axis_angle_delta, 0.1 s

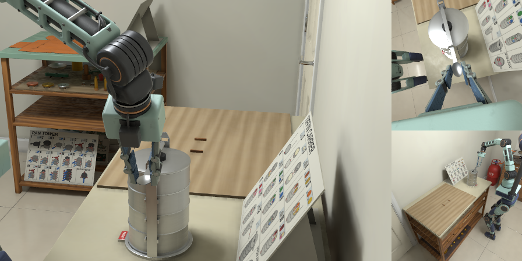R 517 -109 1090, -1 43 -90, 100 2 -1, 27. Base. Camera 758 -1053 1552, -14 92 -36, 99 16 2

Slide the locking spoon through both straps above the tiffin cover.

position: 0.0 0.5 0.0; rotation: 0.96 0.25 -0.13 0.1; gripper: 1.6
base: 0.0 0.0 0.0
